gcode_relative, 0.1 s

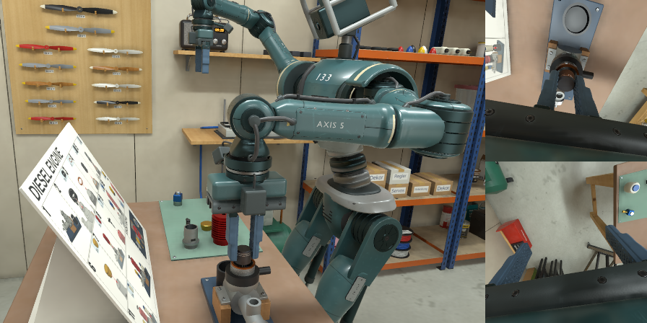R 387 -278 368, 0 0 -100, 0 100 0, 110. L 462 486 118, -1 0 -100, -100 1 1, 23. Base. Camera 630 991 403, -29 -92 -26, -96 29 5

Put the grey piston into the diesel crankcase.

T2 G91 G1 X0.0 Y0.0 Z0.0 A0.0 B0.0 C0.0 S42.4
